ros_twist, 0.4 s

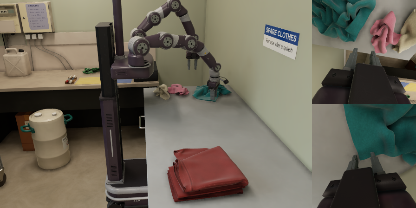R 570 12 833, 5 9 -100, 54 84 10, 40. L 457 243 981, -1 0 -100, -100 -1 1, 40. Base. Camera 59 -1765 1534, 6 92 -38, 100 -7 -2

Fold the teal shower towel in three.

right_twist: {linear: {x: -0.001, y: 0.000, z: -0.045}, angular: {x: 0.00, y: -0.01, z: -0.02}}
right_gripper: {position: 0.040}
left_twist: {linear: {x: 0.000, y: 0.000, z: 0.000}, angular: {x: 0.00, y: 0.00, z: 0.00}}
left_gripper: {position: 0.040}
cmd_vel: {linear: {x: 0.000, y: 0.000}, angular: {z: 0.000}}
